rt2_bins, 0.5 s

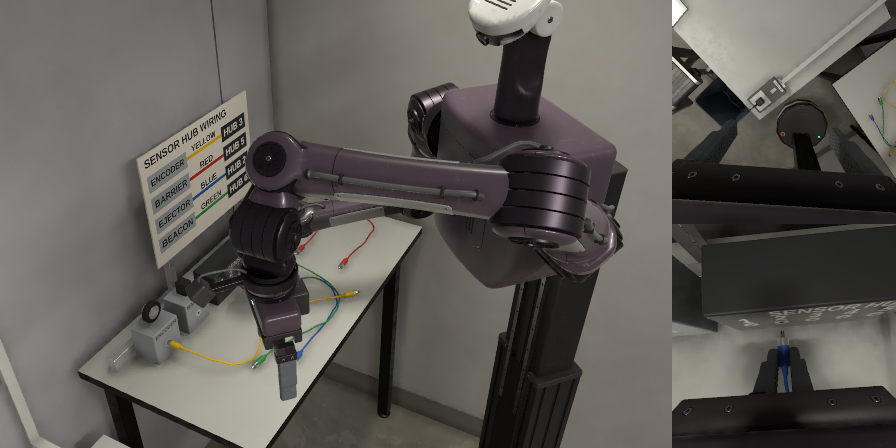R 447 -486 52, 30 -32 -90, -72 -69 0, 13. L 527 227 500, 0 0 -100, 0 -100 0, 110. Base. Camera 652 844 1146, -26 -78 -57, -95 32 0

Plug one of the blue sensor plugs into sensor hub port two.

0 136 120 128 128 128 128 255 128 128 128 128 128 128 0 128 128 128
